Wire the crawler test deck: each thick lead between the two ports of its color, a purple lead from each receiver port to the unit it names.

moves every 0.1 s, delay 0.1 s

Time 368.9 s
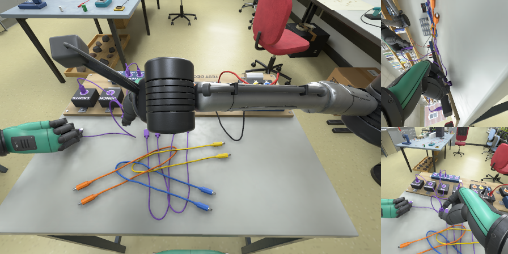C551 R461569314444583504507500600000t515536625i516554626m507545563r490543556l478542551e571546298 L413599325515556582401505514000t515464622i517442623m506456572r490460564l479461558e368528221 E500540

L500511500t503509503i498491503m500500502r500500502l500500502
L500509501t506510503i499494502m500500501
Lt508511503i498494501l500500501
Lt510507502i499495501
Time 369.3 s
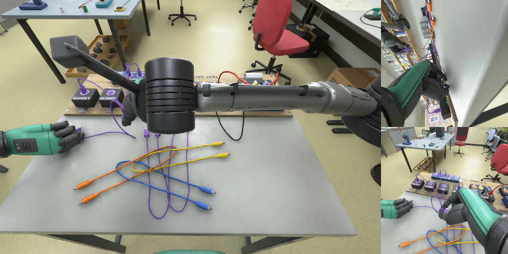C551 R461569314444583504507500600000t515536625i516554626m507545563r490543556l478542551e571546298 L413601325517555581402505518010t510473624i515438625m506457574r490460566l479461560e368529223 E500540

Lt507501501
Li499494502
L501500502t507500500
L501487502498499500500t508499500i499494501
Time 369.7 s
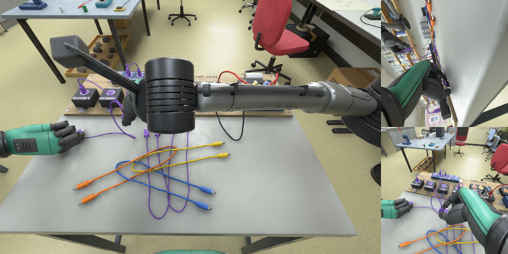C551 R461569314444583504507500600000t515536625i516554626m507545563r490543556l478542551e571546298 L413601325517555581402505518012t513474625i515437625m506456574r490460566l479461560e368529223 E500540

L501482502498499500500
L501486500t501498499i500501499
L500495499499500500500t496498499i500503499
hold
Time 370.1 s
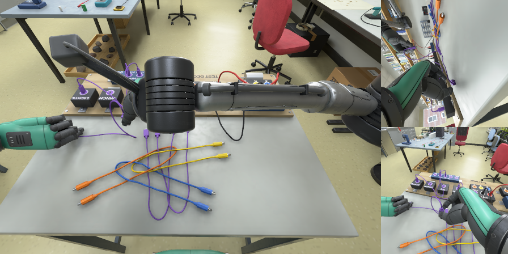C551 R461569314444583504507500600000t515536625i516554626m507545563r490543556l478542551e571546298 L413596325517557580402505517013t519473625i515433626m506456574r490460566l479461560e368527221 E500540

Lt497499500
L500500500500501500500
L500499500501507500500
L499498501501514500500
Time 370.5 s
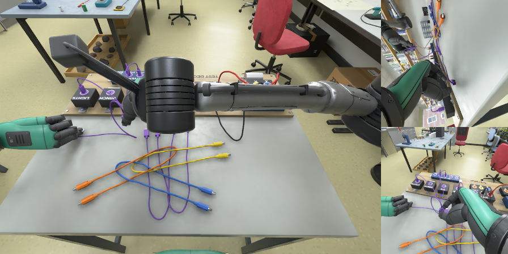C551 R461569314444583504507500600000t515536625i516554626m507545563r490543556l478542551e571546298 L413596325518558580402505518011t516472624i515435625m506456574r490460566l479461560e368527221 E500540

L497499502500518500500
L497500502500520500500
L497500502500521500500
L498500502501521500500
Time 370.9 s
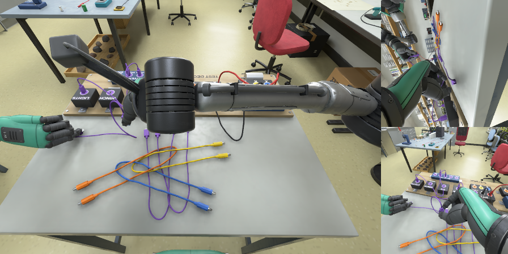C551 R461569314444583504507500600000t515536625i516554626m507545563r490543556l478542551e571546298 L413595325537557573409505542011t516471624i515435625m506456574r490460566l479461560e368531227 E500540

L498501502500520500500
L499502502500518500500
L499505501500511501500
L500508500500505501500
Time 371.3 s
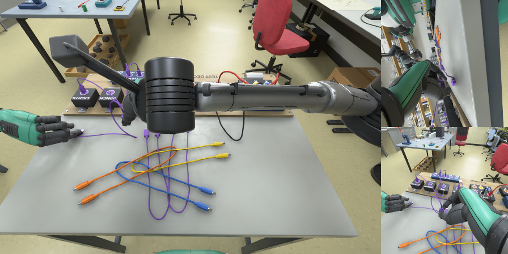C551 R461569314444583504507500600000t515536625i516554626m507545563r490543556l478542551e571546298 L413596325556556561424505564011t515471624i515435625m506456574r490460566l479461560e368539236 E500540

L500506500
L501503500
hold
hold
hold
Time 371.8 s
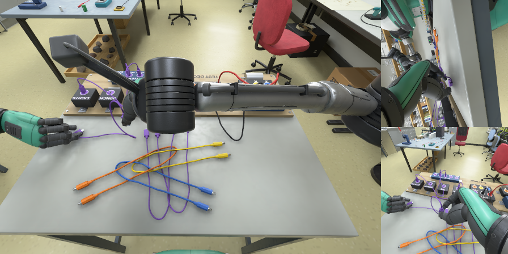C551 R461569314444583504507500600000t515536625i516554626m507545563r490543556l478542551e571546298 L413598325557557560425505566011t515471624i515435625m506456574r490460566l479461560e369541238 E500540

L497502498500501500500
L494505497500502499500
L495508497
L498508499500501500500
L500505500500501500500
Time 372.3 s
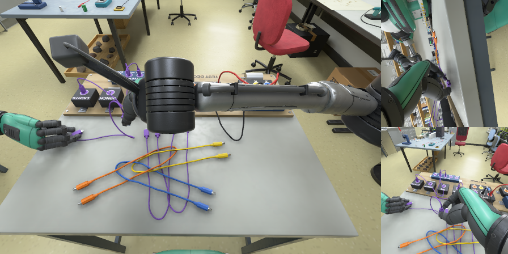C551 R461569314444583504507500600000t515536625i516554626m507545563r490543556l478542551e571546298 L411600324558556559426506567011t515471624i515435625m506456574r490460566l479461560e369541239 E500540

hold
hold
hold
Lt502496500i500504500
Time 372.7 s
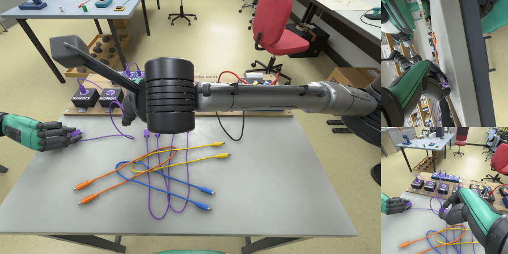C551 R461569314444583504507500600000t515536625i516554626m507545563r490543556l478542551e571546298 L411601325559556559427506568010t513471624i515435625m506456574r490460566l479461560e369542239 E500540

hold
Li500505500
Lt502495500i501506500
Li501506500
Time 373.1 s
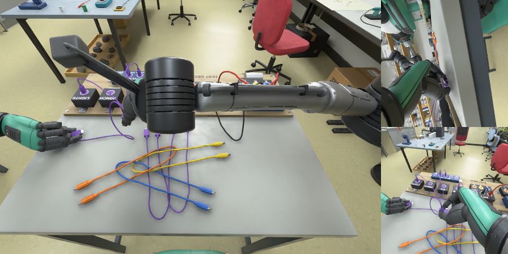C551 R461569314444583504507500600000t515536625i516554626m507545563r490543556l478542551e571546298 L411600324559556559427506568007t513469624i515437626m506456574r490460566l479461560e369542239 E500540

Lt502498500i501505499
Lt502490497i502513496m500500498r500500499l500500499
Lt503483495i503519494m500500497r500500497l501500497
Lt503481494i504521493m500500497
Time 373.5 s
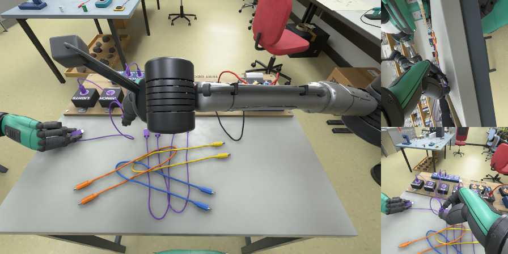C551 R461569314444583504507500600000t515536625i516554626m507545563r490543556l478542551e571546298 L411600324559556558427506568005t513467624i515438626m506456574r490460566l479461560e369542239 E500540

Lm500500497r500500497l501500497
Li504520492m500500497r500500497l501500497
Lm500500497
Lm500500497r500500497l500500498
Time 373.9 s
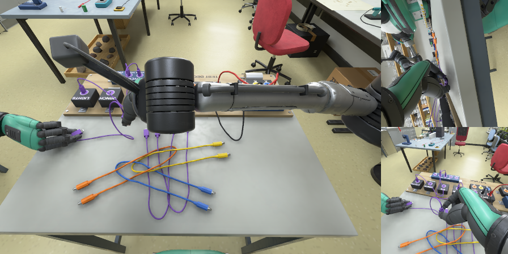C551 R461569314444583504507500600000t515536625i516554626m507545563r490543556l478542551e571546298 L411600325559555558427506568001t515464624i516439626m506456570r490460562l479461556e369542239 E500540

Lm500500497r500500497l500500498
hold
Lm500500497r500499498l500499498
hold
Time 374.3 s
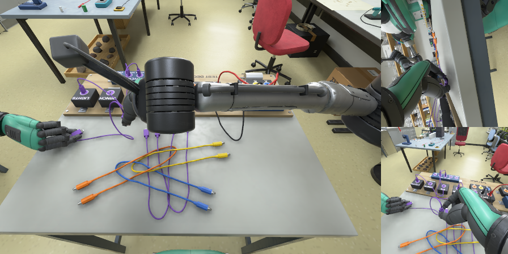C551 R461569314444583504507500600000t515536625i516554626m507545563r490543556l478542551e571546298 L411600325559555558427506568001t515464624i517440626m506456566r491460559l479461553e369542239 E500540

hold
R494496499503497498500 L498501501m500499498r499499499l500499499
R489492497506494495500 L499499500
R486491496510490492500 L499495500
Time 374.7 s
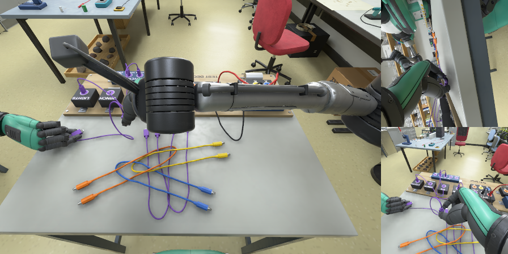C551 R461569314444583504506499600000t515536625i516554626m507545563r490543556l478542551e570545298 L411600324559556558427506568001t515464624i517440626m506456564r490459557l479460552e369542239 E500540

R486492496513487489500 L499491500t502483494r500498499l500499499
R489493496514485488500 L500487500t502486495i501517494
R490494496515485488500 L501485499t501491497i500512496
R491495497515485488500 L501483498500498500500t500493498i499510497
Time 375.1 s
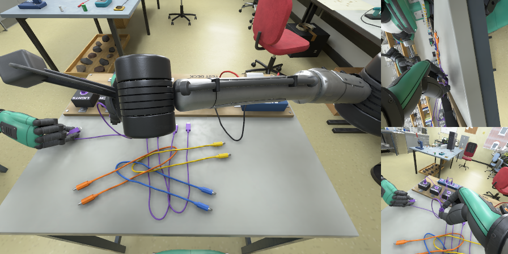C551 R456566312455589509488483598000t515536625i516554626m507545563r490543556l478542551e565540300 L411597324559556558427506568002t516465624i518440626m506455563r490457556l478458551e369541238 E500540

R491497497515485488500e493481502 L501481498500497500500l500500501
R491497497514485488500 L500480498500495500500i501510497m500500501
R491498497515485488500 L499480498500493500500
R490499497515485488500 L499480498500492500500
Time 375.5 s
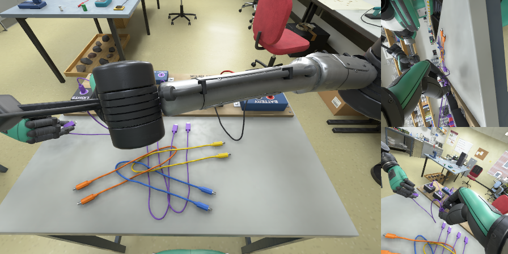C551 R453565311467592520464468588000t515536625i516554626m507545563r490543556l478542551e562532300 L411590324556556560424506565003t516466624i516441626m506455563r490457556l478458551e368537234 E500540

R491501497515485488500 L499482497500491500500
R491502498514485488500 L499483497501491500500
R491502498514485488500 L498484496501491500500
R492503498515485488500e495486499 L498483497500491500500
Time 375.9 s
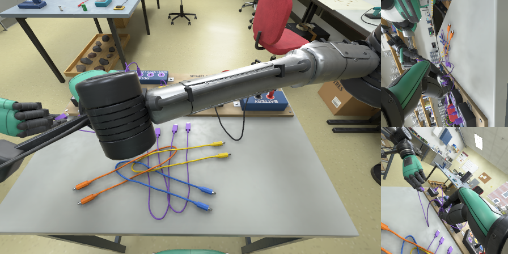C551 R449565311477591533441459570000t515536625i516554626m507545563r490543556l478542551e559527301 L411583323548557567417505555003t516466625i516441626m506455563r490457556l478458551e368531228 E500540

R493504498515485488500e494484498 L498483497500491500500
R493505499515485488500 L498483497500491500500
R493507499514485488500 L498484496500491500500e502492482
R494507499514485488500 L498484497500491500500e503492482
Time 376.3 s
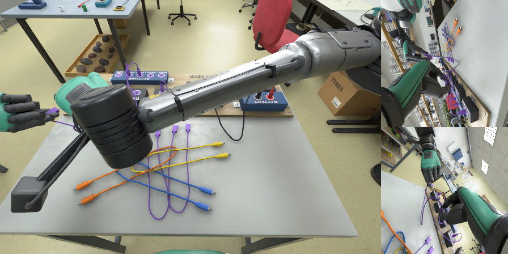C551 R447567311483586548422459547000t515536625i516554626m507545563r490543556l478542551e557522300 L410576322539557573411505544003t516466625i516441626m506455563r490457556l478458551e368525221 E500540

R495506499515485488500 L498484498500491500500
R495507499515485488500 L499495500500491500500
R495507500514485488500 L501504503501490500500
R496508501514485488500e496487497 L503514503500491500500
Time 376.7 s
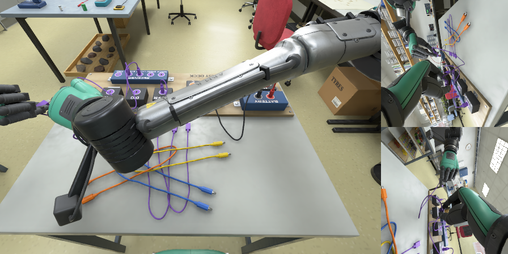C551 R444569311486577562408466521000t515536625i516554626m507545563r490543556l478542551e555518299 L408571322529557577406504532003t516466625i516441626m506455563r490457556l478458551e370522215 E500540

R496508501514485488500e494486496 L503516503500491500500
R496509501515485488500e493486496 L504518503500492500500
R495510501514485488500 L504518503500493500500t500490497i502511497
R494517504513487489500 L504519502500495500500t500491497i502510497
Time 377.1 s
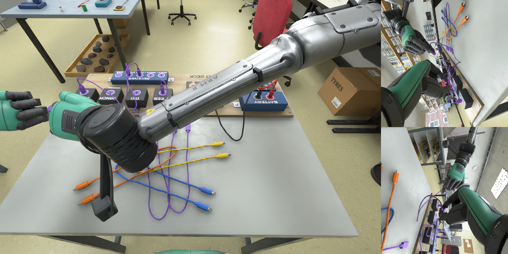C551 R443572312483566573402480496000t515536625i516554626m507545563r490543556l478542551e552513298 L409577324519557580402504520003t516466625i516441626m506455563r490457556l478458551e370522214 E500540

R493522509511489491500 L504516503
R493530513506493495500 L504515503500499500500
R493534517 L503514503t500491498
R494534517e493527506 L502511502
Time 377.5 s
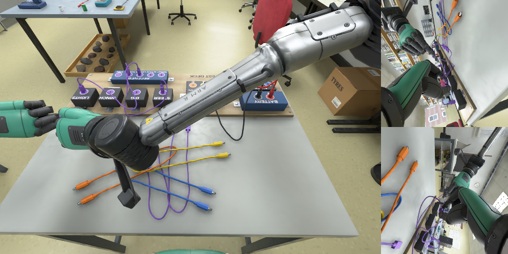C551 R440580315479557580402495479000t515536625i516554626m507545563r490543556l478542551e548514298 L411584325516557581401504516003t516466624i516441626m506455563r490457556l478458551e369523216 E500540

R496532517500500500500e492523504 L502509501
R497524512 L501506500
R498517509 L501505500
R499509504
